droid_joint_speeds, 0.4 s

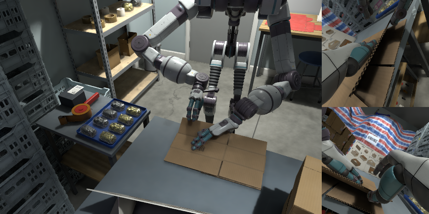R joints 77 46 -90 116 -32 -77 105, 728 -119 85, 71 0 -70, 70 -10 71, 57, tips 22 19 153, 30 97 155, 6 96 154. L joints 56 19 -36 87 45 -55 -27, 795 2 -22, 21 -7 -98, -56 81 -18, 33, tips 71 -129 91, 38 -176 121, 6 -188 129. Torso joints 450. Base. Camera 1673 35 913, -74 -26 -62, -29 96 -5

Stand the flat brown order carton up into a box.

[-0.13, 0.02, -0.05, -0.29, -0.65, 0.30, 0.58, 0.66, -0.004, -0.033, 0.004, -0.002, -0.020, -0.001, 0.000, -0.018, 0.000, -0.01, 0.00, 0.00, -0.01, 0.00, 0.01, 0.00, 0.84, 0.006, 0.003, 0.000, 0.000, -0.003, -0.001, -0.001, -0.002, -0.002, 0.005, 0.000, 0.000, 0.000]
